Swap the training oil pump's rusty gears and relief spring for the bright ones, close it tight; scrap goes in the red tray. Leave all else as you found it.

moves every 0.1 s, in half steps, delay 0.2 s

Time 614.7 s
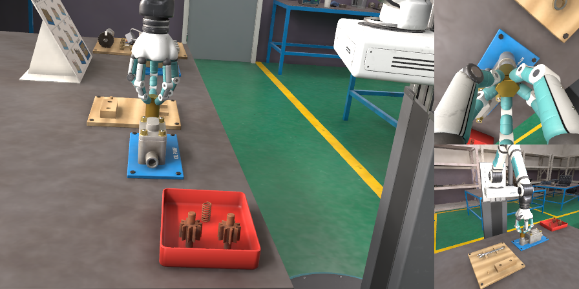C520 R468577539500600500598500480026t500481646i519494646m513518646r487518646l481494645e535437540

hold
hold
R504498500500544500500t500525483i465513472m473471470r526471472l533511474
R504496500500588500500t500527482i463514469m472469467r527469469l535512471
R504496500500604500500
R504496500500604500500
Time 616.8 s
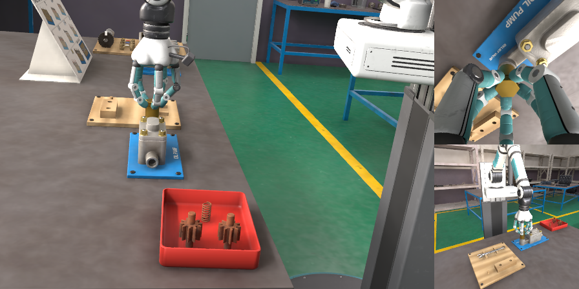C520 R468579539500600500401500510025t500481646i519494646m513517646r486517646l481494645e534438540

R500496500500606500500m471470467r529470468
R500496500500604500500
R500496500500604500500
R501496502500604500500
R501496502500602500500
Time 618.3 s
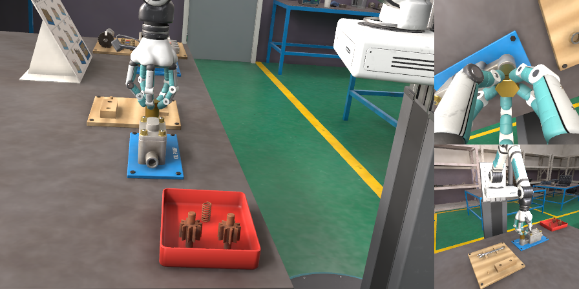C520 R468580539500600500597500525026t500481646i519494646m513517646r486517646l481494645e534439540

Rt500512493i481508488m485484488r515484488l518505489
Rt500499500i499500500m500499500r500499500l501500500
R503498503500498500500i501500500m500501500r500501500l499500500
Rm500501500
R503498501498498501500t500500499r500500499l500500499
R503498501498490501500t500500499i500500499m500501499r500501499l500500499
R503498501500456500500t500495499i504499499m502504499r498504499l496499499
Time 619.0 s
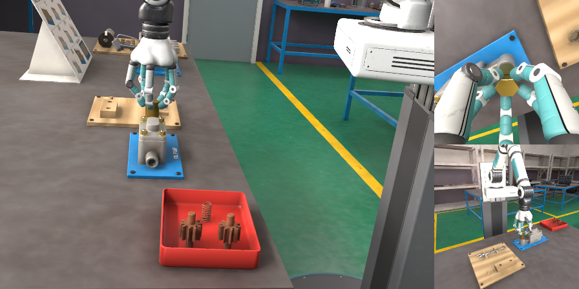C520 R468579539500600500597500526030t500479646i521493647m515519647r485519647l479493646e534439540

R503498501500418500500t500492500i507498500m503506500r497506500l493499500
R503498501500400500500t500492500i507498500m503504500l492499500
R502498504500398500500t500496501i504499501m501502501r499502501l495499501
R501498502500398500500l499499501
R503498501498398501500t500501501
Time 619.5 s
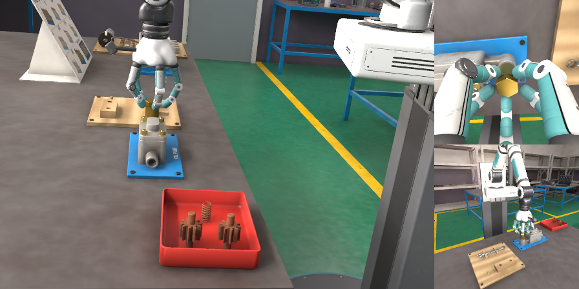C520 R468579539500600500571500570042t500472646i526491646m517523646r482524646l473492646e534439540

R503498501498396501500r501499500
R501498502500396500500
R501498502500398500500
R503498501500398500500
R503498501500398500500
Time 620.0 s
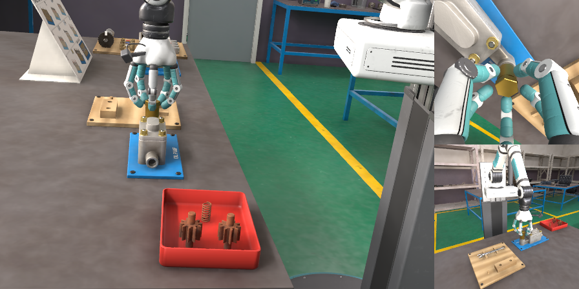C520 R468579539500600500491500600042t500471647i528491647m517524647r483524647l472491647e534439540

R503498501498396501500
R501498502498396501500
R502498504500398500500
R503498501500398500500
R503498501500398500500
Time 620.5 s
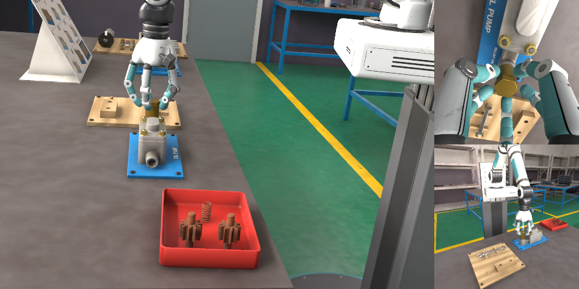C520 R468579539500600500408500540042t500471647i528491647m517524647r483523647l472491647e534438540

R503498501500398500500
R501498502500396500500
R501498502500396500500
R503498501500398500500
R503498501500398500500
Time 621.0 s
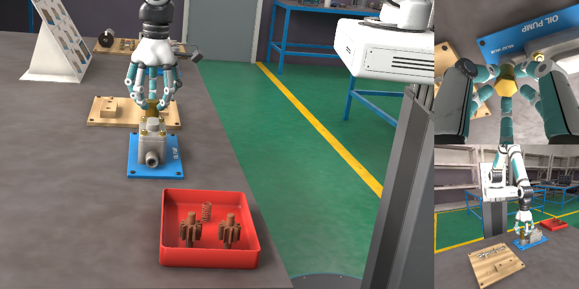C520 R468579539500600500415500447042t500471647i528491647m517524647r483523647l472491647e534439540

R501498502500398500500
R501498502498398501500
R503498501498396501500
R503498501501396502500
R503498501501398502500
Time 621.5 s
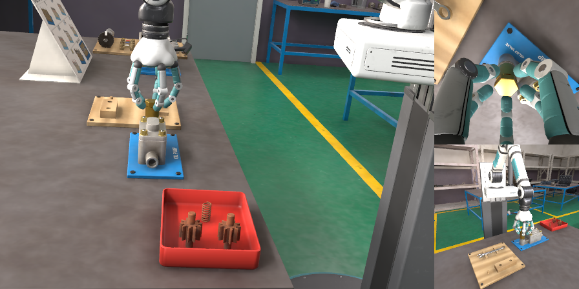C520 R468579539500600500495500400042t500471647i528491647m517524647r483523647l472491647e534439540

R503498501500398500500
R503498503500398500500
R502498504500396500500
R501498502500406500500
R503498501500444500500
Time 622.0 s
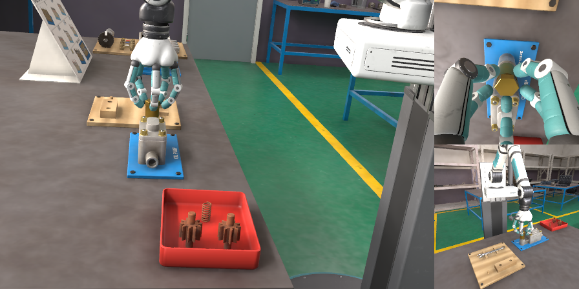C520 R468579539500600500580500440042t500471647i528491647m517524647r483523647l472491647e534438540

R503498501
hold
hold
Rt500502500i498500500m499498500r501499500l502501500
Rt500505500i495501500m497496500r503496500l504502500
R503498501500502500500t500505500m497496500l505502500
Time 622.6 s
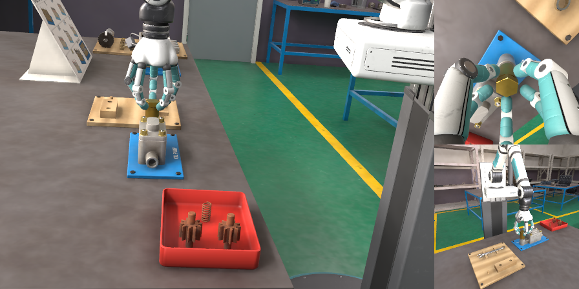C520 R468579539500600500598500480042t500471647i528491647m517524647r483523647l472491647e534438540

R503498501500510500500t500505500i495502500m497495500r503496500l505502500
R501498502500546500500t500505500i495502500m497495500r503496500l505501500
R501498502500584500500t500501500i499501500m497495500r503496500l505501500
R503500501500600500500m499499499r503496500l505501500
R503500501500604500500t500506497i493502496m495495496r503495497l506502497
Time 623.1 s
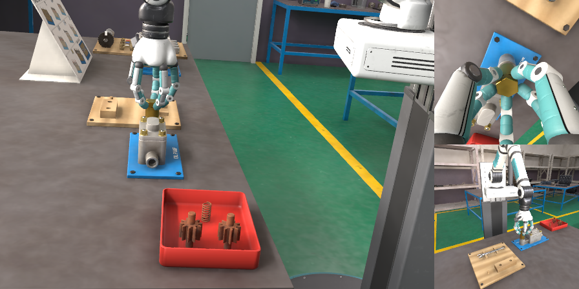C520 R468579539500600500590500457030t500477647i523492647m514518647r487519647l478493647e534439540

R503500501500604500500t500519490i477508487m485482486r512483487l521507487
R503500503500604500500t500529482i464512474m477471474r520472475l534511474
R503498503500602500500t500533478i461513468m475468468r522469469l538511468
R503496501500602500500t500531479i462511470m476468469
R503496501500604500500m477468470r522469470l538509469
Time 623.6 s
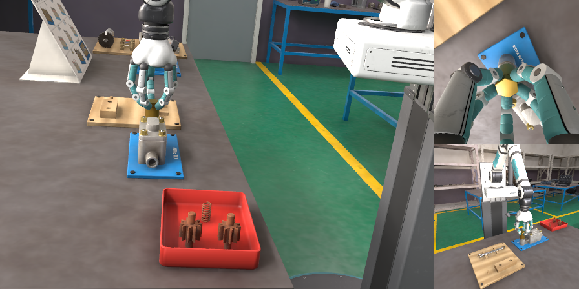C520 R468580539500600500515500401025t500478646i520494646m512516646r488516646l480495646e534439540

R503496501500604500500l539508469
R503496501500604500500m477469470
R503496501499604503500
R503496501499604503500
R503496501500604500500t500531479i464512471r521468470l539506468
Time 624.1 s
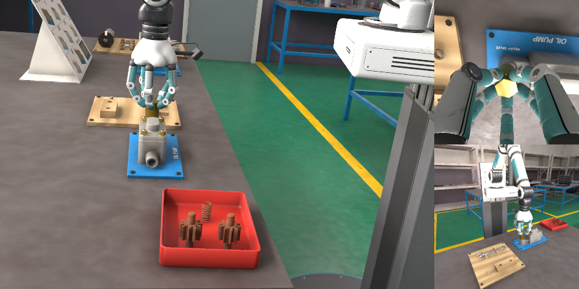C520 R468580539500600500427500432025t500478646i519493645m512515646r489516645l480496646e534439540

R503496501499602498500
R502496499500602500500
R503496501500604500500
R503496501498604501500
R502496499501604502500
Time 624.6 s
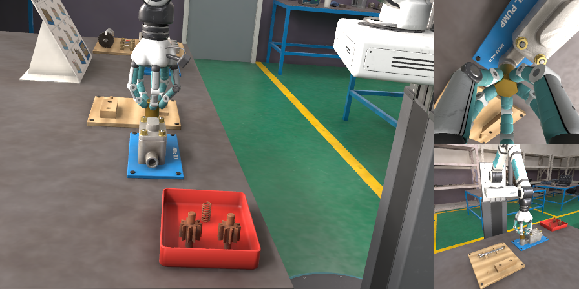C520 R468580539500600500402500522025t500478646i519494645m512515646r489516645l480495646e534439540

R502496499501604502500r521468470l540505468
R502496499500602500500
R503496501500602500500
R502496499500604500500
R502496499500604500500
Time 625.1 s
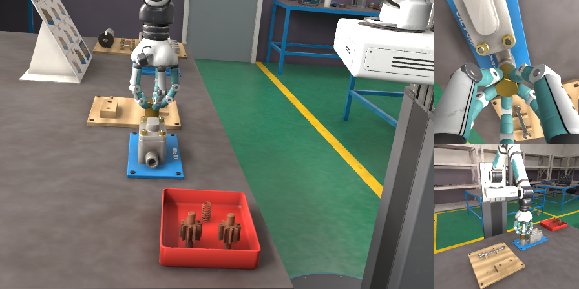C520 R468580539500600500463500593025t500478646i519494645m512516646r489516645l480495646e534439540

R502496499500604500500
R502496499501604502500m477470471r520468470
R503496501501604502500
R501496502500602500500
R500496500500602500500
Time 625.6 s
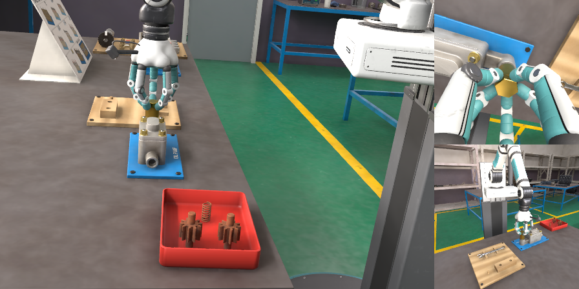C520 R468580539500600500557500582025t500478646i520494645m512516646r488516645l480495646e534439540

R502496499500590500500l540505467
R502496499500552500500
R503496501500518500500
hold
hold
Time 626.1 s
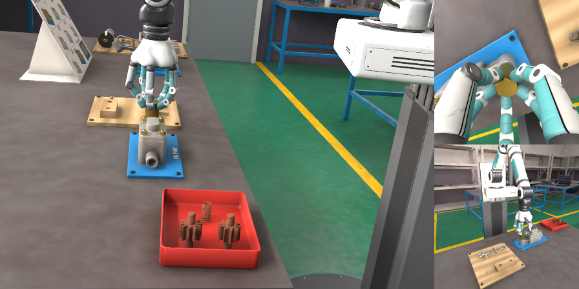C520 R468580539500600500597500525025t500478646i520494645m512516646r488516645l480495646e534439540

Ri463510472m478470472r521469471
Rt500529481i466509475m480472476r519471475l537507471
Rt500514493i483504491m490486491r510485491l519503490
R501496502500498500500t500499500i499500500m499500500r500499500l501500500
Ri501500500m500501500r499500500l499500500
R501498502500498500500r500500499
Rt500500499i500500499m500500499r500500499l500500499
R503498501500496500500t500499499i501499499m501500499r500501499l499499499
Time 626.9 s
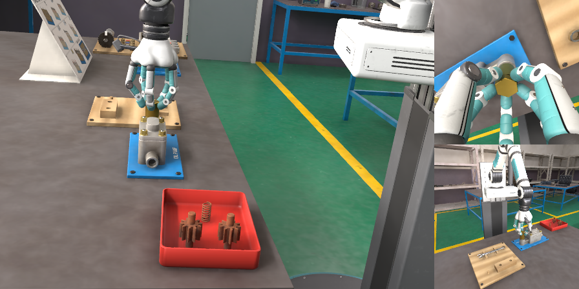C520 R468580539500600500597500525029t500476647i521494647m513518647r487517647l478494647e534439540

R503498501498468501500t500495499i505498499m504504499r497504499l495497499
R503498501498426501500t500494500i506497500m505506500r496506500l494497500
R501498502500404500500t500496500i506497500r497505500l495498500
R503498501500398500500i503499501m502503501r498503501l498499501
R503498501500398500500i500500501
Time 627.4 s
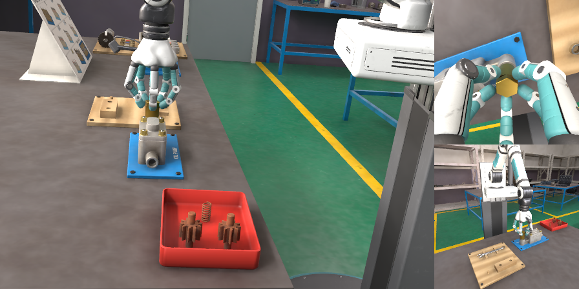C520 R468580539500600500586500551037t500472646i525492645m515521646r485521645l475492646e534439540

R501498502500398500500
R501498502500396500500t500501500
R503498501500396500500
R503498501500398500500
R503498501498398501500
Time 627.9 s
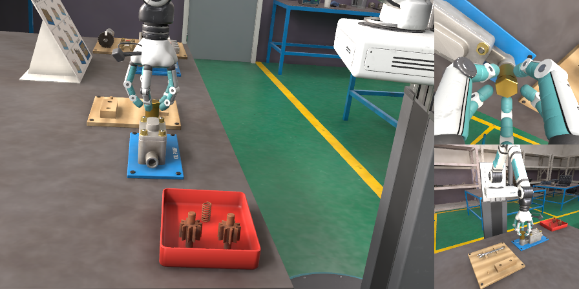C520 R468580539500600500507500600043t500470646i528491647m518524647r483524646l472491647e534439540

R503498501498396501500
R502498504500398500500
R501498502500398500500
R503498501500398500500
R503498501500396500500
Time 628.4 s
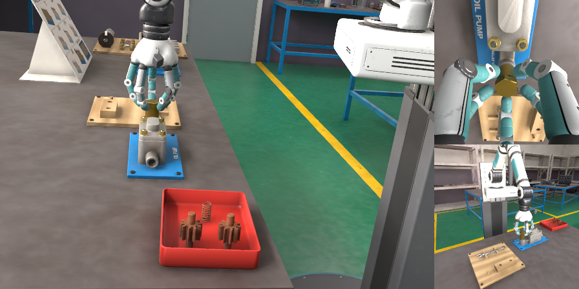C520 R468580539500600500422500562042t500471646i527491647m518524647r483524646l472491647e534439540

R503498501500396500500
R501498502500398500500
R501498502500398500500
R503498501500398500500
R503498501500398500500
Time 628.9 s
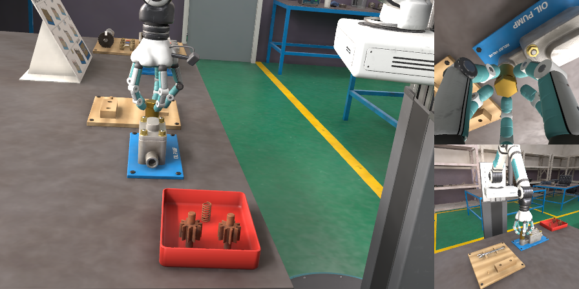C520 R468580539500600500405500470042t500471646i527491647m518524647r483524646l472491647e534439540

R501498502500396500500
R501498502500396500500
R503498501500398500500
R503498501498398501500
R503498501498398501500
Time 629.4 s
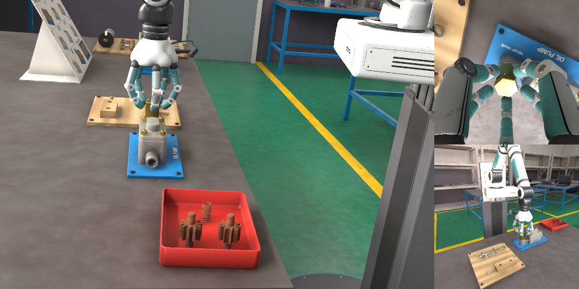C520 R468580539500600500471500404042t500471646i527491647m518524647r483524646l472491647e534439540

R502498504500398500500
R501498502501396502500
R503498501501396502500
R503498501500398500500
R503498501500400500500
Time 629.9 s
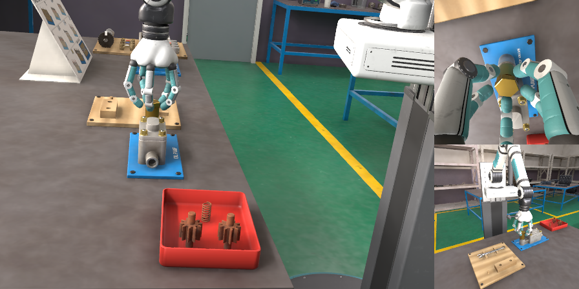C520 R468580539500600500563500422042t500471646i527491647m518524647r483524646l472491647e534439540

R503498501500432500500
R503498501500474500500
hold
hold
Rt500502500i497501500m498498500r501498500l503501500
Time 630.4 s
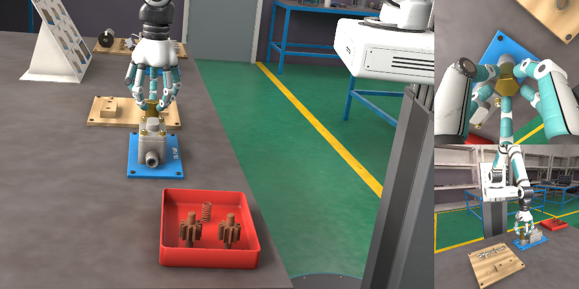C520 R468580539500600500598500480042t500471646i527491647m518524647r483524646l472491647e534439540

Rt500504500i495502500m497496500r503497500l505501500
Rr503497500
R502496504500508500500t500504500i495502500m497496500r503496500l505501500
R502498504500546500500t500504500i495501500m497496500r502496500l505502500
R501498502498584501500t500504500i494501500m497496500r502496500l505502500
R503498501498600501500t500504500i499500499m500500499r503496500l505502499
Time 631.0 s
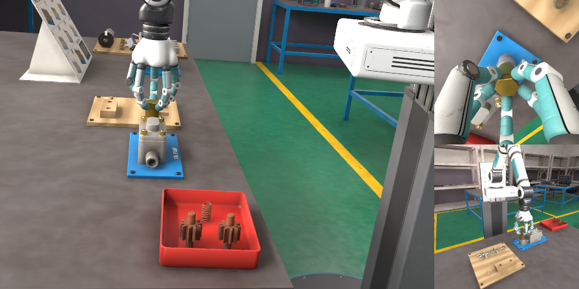C520 R468580539500600500596500473033t500476646i522493647m515520647r486520646l478492647e534439540

R503498501500604500500t500499500r503496500l501500499
R502500499500604500500t500510495i483507490m489485491r509487492l517505491
R503500501500604500500t500521487i468512478m480473480r517475480l531509479
R503498501500604500500t500530480i458516465m475466469r523468468l539512467
R503498501500604500500i460516466
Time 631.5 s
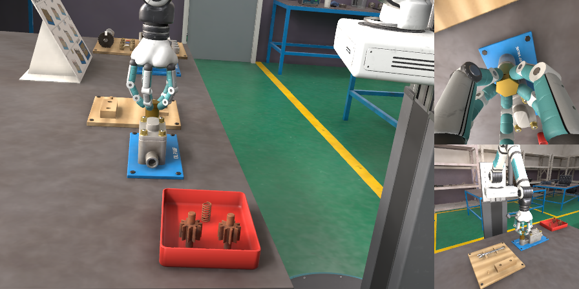C520 R468580539500600500535500406027t500478646i521491647m513518646r488516646l481494646e534439540

R503496501500604500500t500528481i461517467m478467470r522470470l538512468
R503496501500602500500
R503496501500602500500
R502496499498604501500
R502496499498604501500
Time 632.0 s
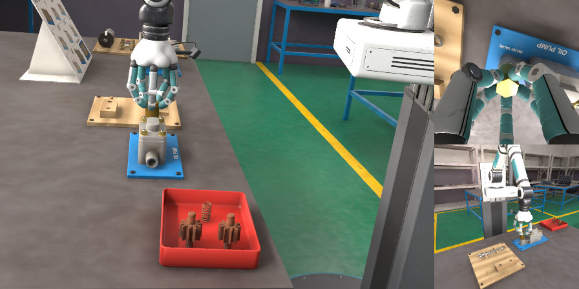C520 R468580539500600500442500419024t500480645i519491646m512518645r488516646l482495646e534439540

R502496499500604500500m480466471l538511469
R502496499500604500500
R502496499500604500500
R502496499500602500500
R502496499500602500500
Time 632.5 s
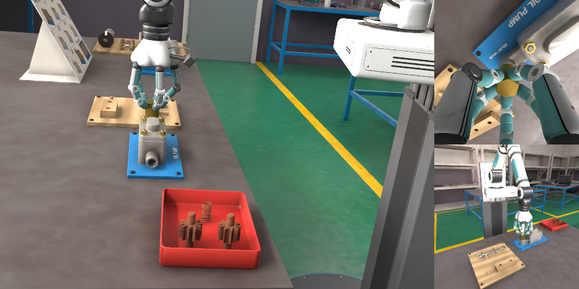C520 R468580539500600500400500503024t500480645i519491646m512518646r488516646l482495646e534439540

R500496500500604500500
R500496500500604500500
R500496500501604502500i462518467m480465470r522470469l537510469
R500496500501604502500
R500496500500604500500
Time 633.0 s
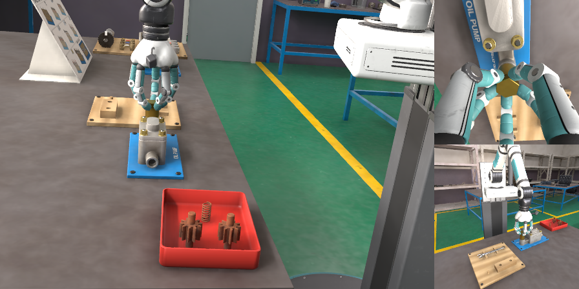C520 R468580539501600500446500584024t500480645i519491646m512518646r488516646l482495646e533439540

R500496500498602501500
R500496500500602500500
R500496500500604500500i462519467m481465471r522469469
R501496502500604500500
R501496502500604500500
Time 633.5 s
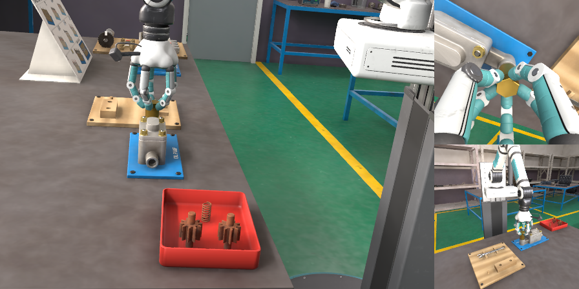C520 R468580539500600500540500592024t500480645i519491646m512518646r489516645l482495646e533439540

R501496502500604500500
R501496502500590500500
R501496502500552500500
Ri463519468m482465471r521470470l537509470
Rt500522486i469518476m487470479r517475478l531507478
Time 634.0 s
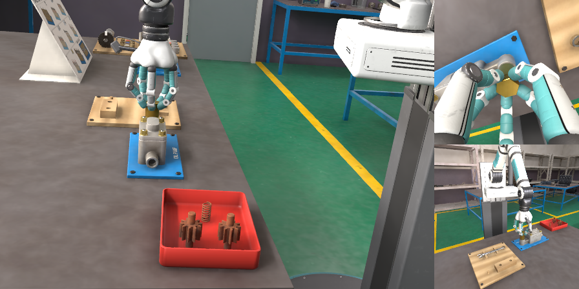C520 R468580539500600500596500527024t500480645i519491646m512518646r489516646l482495646e533439540

Rt500520488i471517479m489472482r516477481l528506481
Rt500513493i480510488m490482490r511484489l519504489
Rt500503499i495503498m498495498r503496498l505501498
Rt500500499i499500500m499500500r500500499l500501500
R501498502498498501500t500500499i500500499m500500499r500500499l500500499
Rt500500499i500500499m500500499r500500499l500500499
R503498503500498500500t500499500i500500499m501500499
R503498503500484500500t500497500i503499500m502501500r499502500l498499500
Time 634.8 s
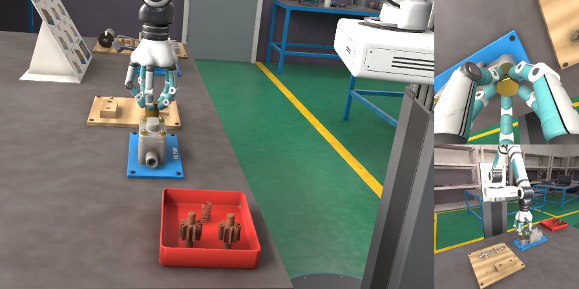C520 R468580539500600500597500525029t500478646i521490647m513520647r487518646l480494647e533439540

R503498501500448500500t500493501i506499500m504504500r497505500l493497500
R503498501500414500500i506500500m505504500r496506500l492497500
R503498501500400500500t500496501i504501500l494498500
R503498501500396500500m501501500r498502500l498499500
R501498502498396501500
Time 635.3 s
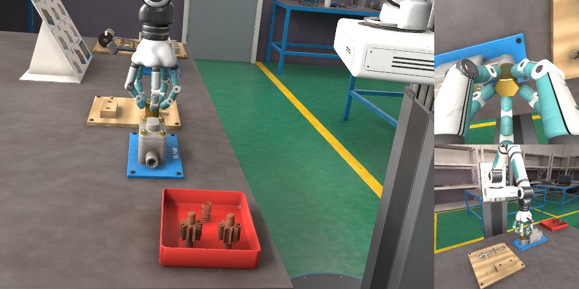C520 R468580539500600500581500558039t500472646i526490647m516523646r484521646l475492646e533439540

R501498502498398501500
R503498501500398500500
R503498501500396500500
R503498501500396500500
R502498504500398500500
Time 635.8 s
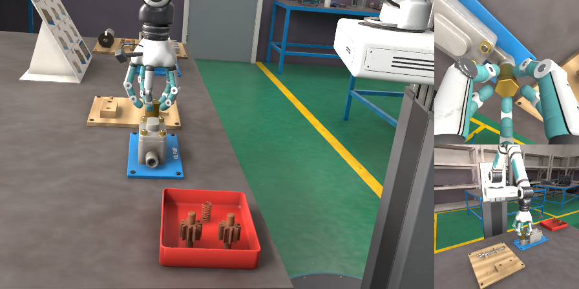C520 R468580539500600500498500600042t500471647i527491647m517524646r483524646l472491646e533439540

R501498502500398500500
R503498501500398500500
R503498501500398500500
R503498501500398500500
R501498502500396500500
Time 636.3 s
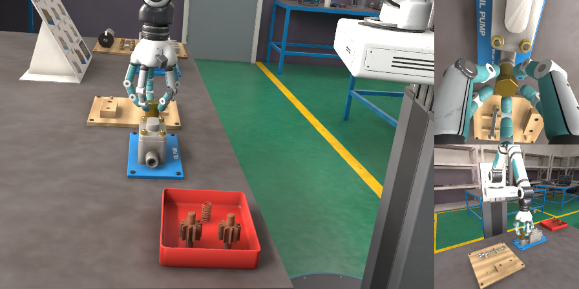C520 R468580539500600500416500554042t500471647i527491647m517524646r483524646l472491646e534439540

R501498502500396500500
R503498501500398500500
R503498501500398500500
R503498501500398500500
R503498501500398500500
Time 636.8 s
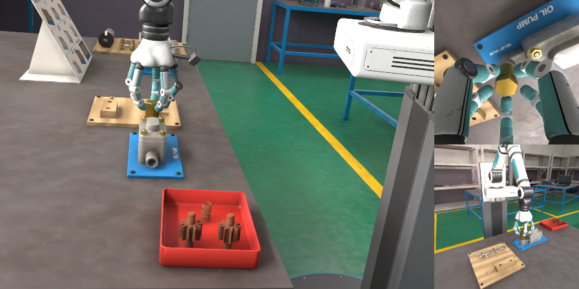C520 R468580539500600500408500461042t500471647i527491647m517524646r483524646l472491646e534439540

R503498503500396500500
R501498502500396500500
R501498502500398500500
R503498501500398500500
R503498501500398500500
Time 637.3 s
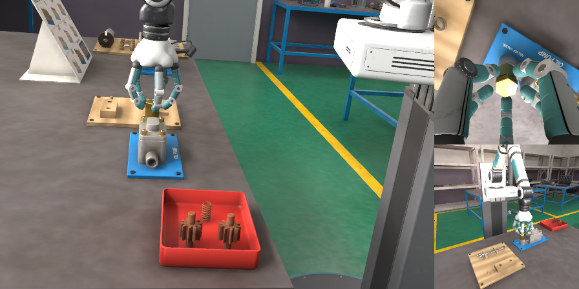C520 R468580539500600500480500402042t500471647i527491647m517524646r483524646l473491646e534439540

R503498501500396500500
R501498502500396500500
R501498502500398500500
R503498501500398500500
R503498501500414500500
